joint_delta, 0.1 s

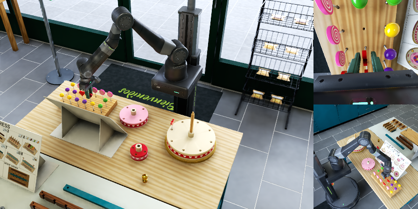R joints 41 56 76 0 49 46, 442 -424 96, 0 0 -100, 100 6 0, 26. Torso joints 531. Base. Camera 1646 633 1346, -68 -33 -65, -43 90 -1

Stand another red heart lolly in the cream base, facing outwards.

R500500500500500500474 B500500500
